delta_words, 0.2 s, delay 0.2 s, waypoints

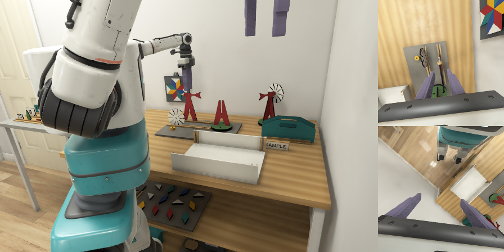R 168 10 581, 0 100 0, -18 0 98, 128. L -25 294 1328, 0 100 0, 40 0 92, 40. Base. Camera 1311, -3 37 93, 100 7 0

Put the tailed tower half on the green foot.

R right 1 near 1 L down 38 tipaway 0 close 40 B500500500
